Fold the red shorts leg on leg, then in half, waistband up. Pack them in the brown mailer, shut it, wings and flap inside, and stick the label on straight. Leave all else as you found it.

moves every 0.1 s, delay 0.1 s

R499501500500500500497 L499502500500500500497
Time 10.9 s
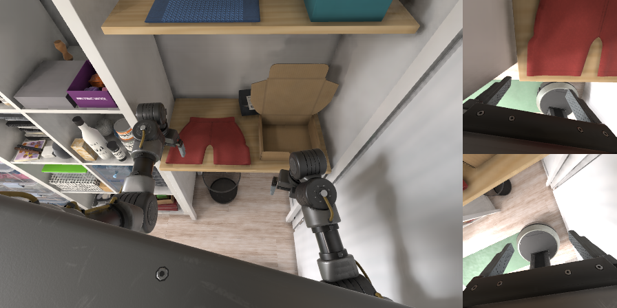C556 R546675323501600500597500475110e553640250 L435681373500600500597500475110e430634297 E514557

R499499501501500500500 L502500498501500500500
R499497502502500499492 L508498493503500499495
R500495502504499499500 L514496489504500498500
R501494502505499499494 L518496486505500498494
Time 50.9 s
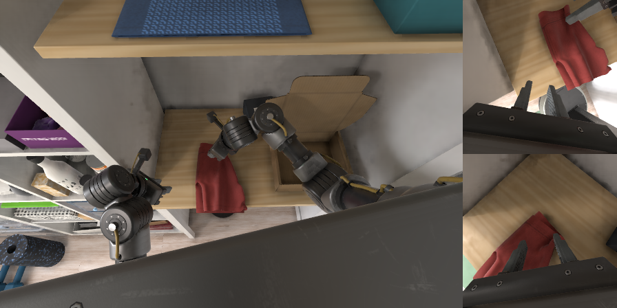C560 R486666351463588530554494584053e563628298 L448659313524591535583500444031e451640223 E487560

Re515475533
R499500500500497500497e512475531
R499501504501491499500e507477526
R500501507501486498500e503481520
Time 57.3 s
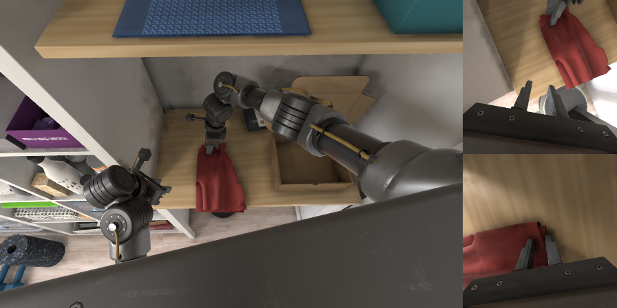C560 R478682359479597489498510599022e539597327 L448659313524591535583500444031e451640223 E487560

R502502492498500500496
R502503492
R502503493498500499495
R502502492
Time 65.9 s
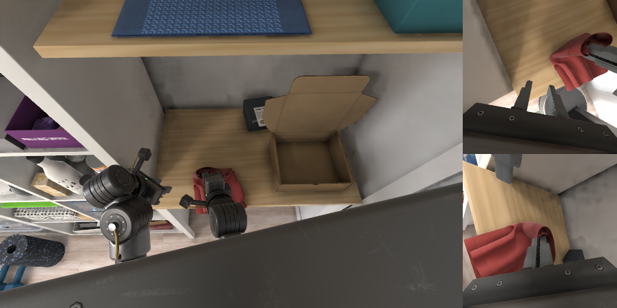C560 R479659321467557575499420560004e559641264 L448659313524591535583500444031e451640223 E487560

R499505485503500499500e500501483
R499506486503500499500e500501486
R500507487503501500500e500500489
R500508487503501500500e501500491
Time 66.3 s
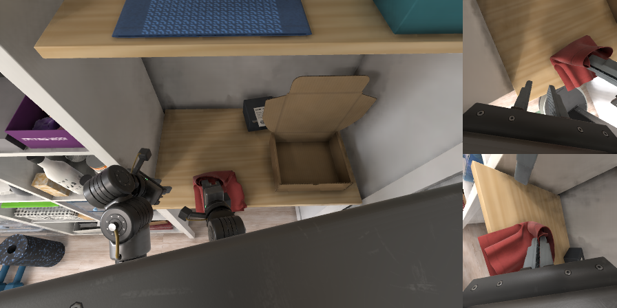C560 R479662315468554578499418557004e559642253 L448659313524591535583500444031e451640223 E487560

R500508489503500500500e500500492
R500508490503500499500e499500492
R500509490e498500493
R500508492502501500500e498500494
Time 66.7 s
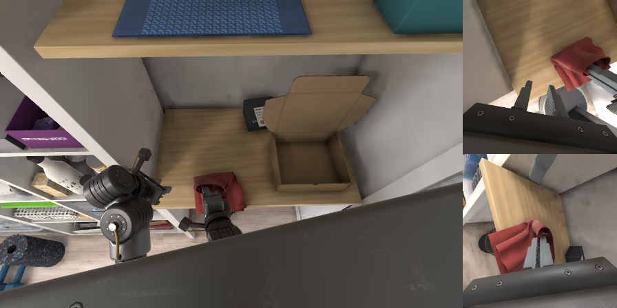C560 R479665311469551580499416554004e560642245 L448659313524591535583500444031e451641223 E487560

R500508493e498500495
R500508493502500500500e497499495
R500508494e497499496
R500506495501501500500e496499497
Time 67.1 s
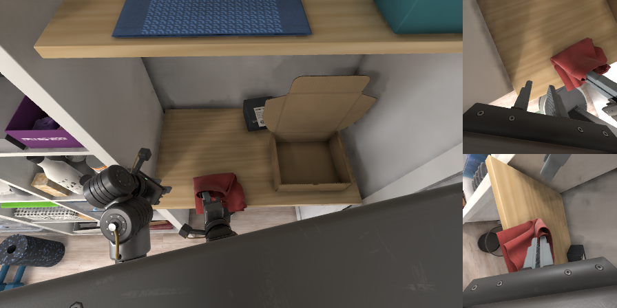C560 R479668309470550581499415552004e560641240 L448659313524591535583500444031e451641223 E487560

R500504496e496500501
hold
hold
R500501499
hold
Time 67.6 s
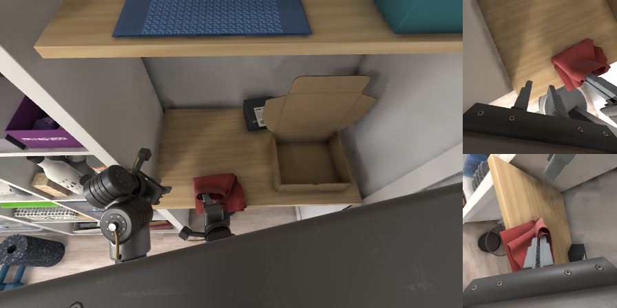C560 R479670308470550582500414552004e559641237 L448659313524591535583500444031e451640223 E487560

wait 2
R500503498501499500500
R500505497502499500500
R500507495503499500500
R500507494503499500500
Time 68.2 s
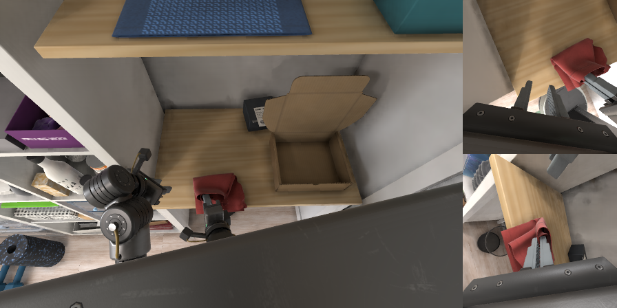C560 R479671307470548582499414550004e561641237 L448659313524591535583500444031e451640223 E487560

R500508494503499500500
R500509494503499500500
R500509494503499500500
R500509495503499500500
